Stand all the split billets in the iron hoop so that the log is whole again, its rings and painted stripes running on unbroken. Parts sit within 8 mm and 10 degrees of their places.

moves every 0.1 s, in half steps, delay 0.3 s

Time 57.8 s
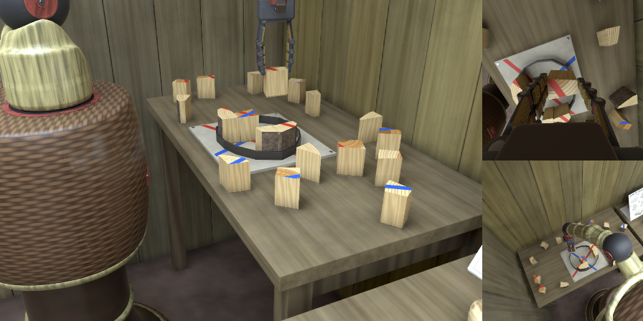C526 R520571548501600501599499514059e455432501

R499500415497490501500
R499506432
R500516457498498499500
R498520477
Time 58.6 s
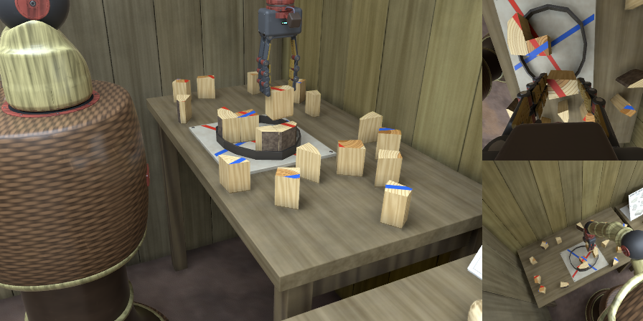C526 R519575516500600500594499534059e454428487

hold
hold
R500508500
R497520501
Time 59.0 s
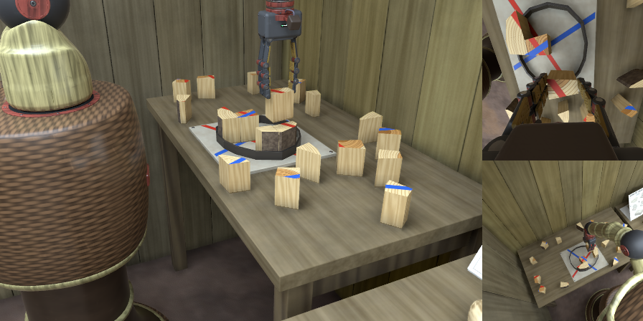C526 R519575516501600500594499534059e454428487

R497538501
R498548499
R497548498
R497538498
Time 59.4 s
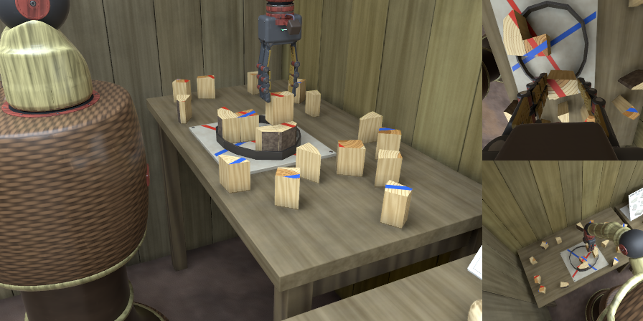C526 R520579517501600500594499534059e455430488

R498528496
R498526496
R497524493
R497518493
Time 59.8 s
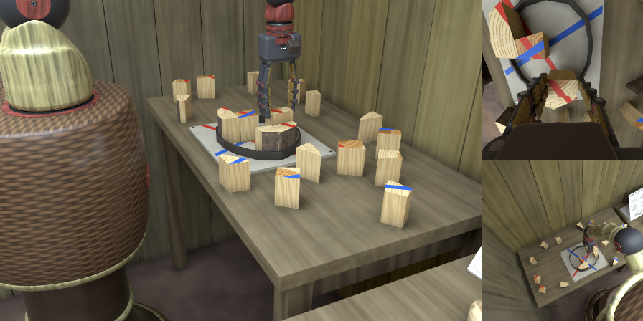C526 R519589517501600500594499534059e461435490

R498510496
R497506498
hold
hold
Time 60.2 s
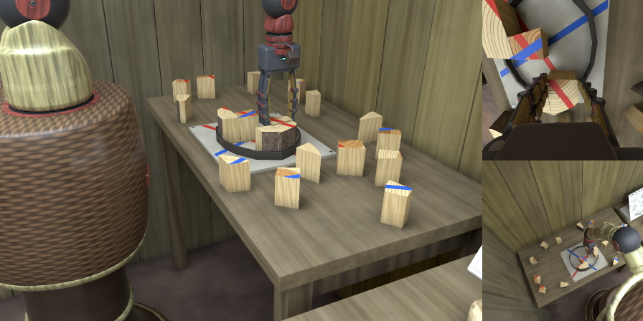C526 R519594516501600500594499533059e464438491

R498496499
hold
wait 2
R499496497500500500510
R499496497500500500506
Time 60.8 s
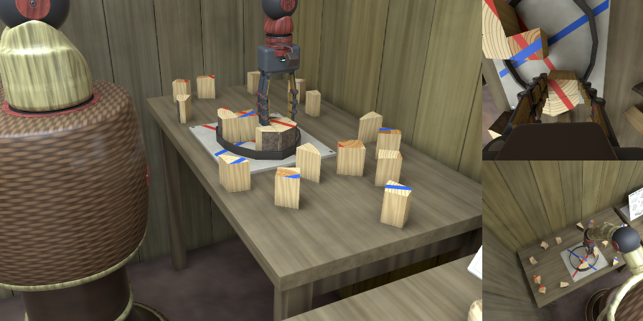C526 R519595516501600500594499534059e464439492

hold
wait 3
R497490498
R497470498
R491452506
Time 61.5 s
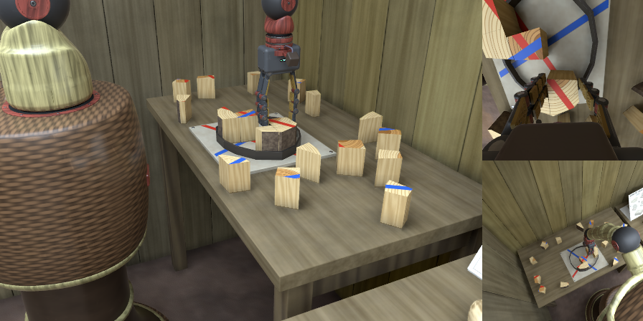C526 R519595516501600500594499534065e464439492

R477444528503502499500
R457454551502504501493
R444474571500508500500
R437494581500512500500
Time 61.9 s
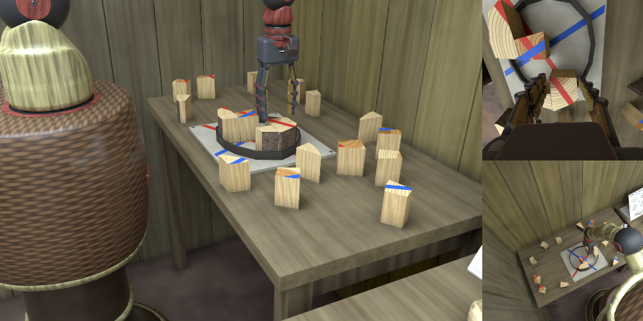C526 R518588517501600500594499533065e461435491

R432500584500516500500
R433500583502518501500
R433498583503520502500
R433500583503520502500
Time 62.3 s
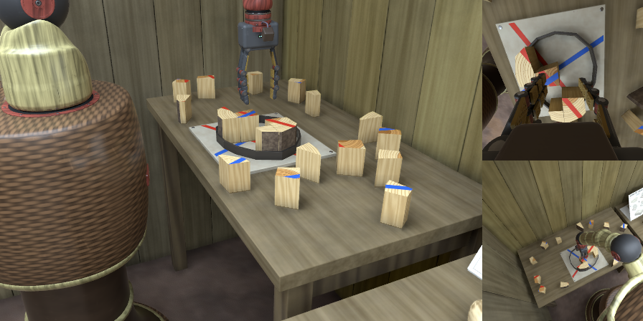C526 R506584533501600500596499526065e452432496

R432500584502520501500
R432500584501520503500
R433498583502520501500
R433498583502520501500
